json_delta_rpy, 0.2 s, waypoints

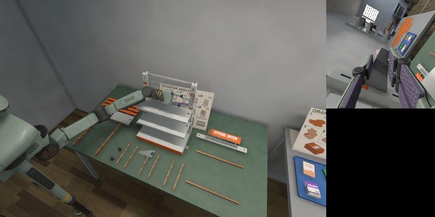R 753 -610 1141, 1 -100 1, -45 -1 -89, 28. Base. Camera 58 -803 1796, 64 31 -70, 42 -91 -2

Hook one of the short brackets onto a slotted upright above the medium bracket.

{"arm": {"position": {"x": 0.8, "y": 0.6, "z": -6.0}, "rotation": {"roll": 0.0, "pitch": 0.1, "yaw": 0.3}, "grip": 0.13}, "base": {"forward": 0.1, "left": -0.2, "turn_left": 0.0}}
